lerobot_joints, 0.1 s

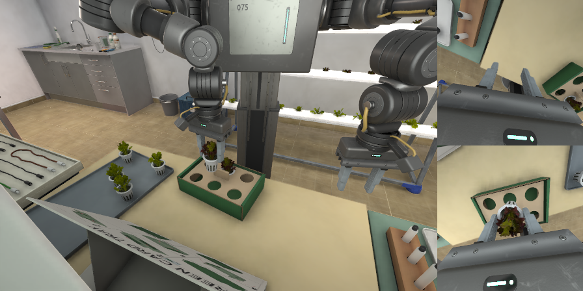R joints 98 14 -113 110 -68 0 26, 458 -109 180, 0 0 -100, -36 -93 0, 52. L joints 96 33 -112 102 -71 1 -19, 514 254 169, 0 1 -100, 4 -100 -1, 50. Torso joints 826. Base. Camera 926 27 533, -81 -20 -55, -21 98 -4
{"right_j1.pos": 98.3, "right_j2.pos": 14.1, "right_j3.pos": -112.7, "right_j4.pos": 110.3, "right_j5.pos": -68.2, "right_j6.pos": 0.3, "right_j7.pos": 26.0, "right_grip.pos": 47, "left_j1.pos": 95.8, "left_j2.pos": 32.9, "left_j3.pos": -112.4, "left_j4.pos": 102.1, "left_j5.pos": -70.8, "left_j6.pos": 0.7, "left_j7.pos": -19.5, "left_grip.pos": 45, "t1.pos": 825.6, "forward.pos": 0.0, "left.pos": 0.0, "turn_left.pos": 0.0}

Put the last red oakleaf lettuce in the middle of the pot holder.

{"right_j1.pos": 96.1, "right_j2.pos": 13.6, "right_j3.pos": -113.6, "right_j4.pos": 109.0, "right_j5.pos": -67.4, "right_j6.pos": -1.6, "right_j7.pos": 25.1, "right_grip.pos": 45, "left_j1.pos": 95.8, "left_j2.pos": 32.9, "left_j3.pos": -112.4, "left_j4.pos": 102.0, "left_j5.pos": -70.8, "left_j6.pos": 0.7, "left_j7.pos": -19.5, "left_grip.pos": 45, "t1.pos": 825.6, "forward.pos": 0.0, "left.pos": 0.0, "turn_left.pos": 0.0}
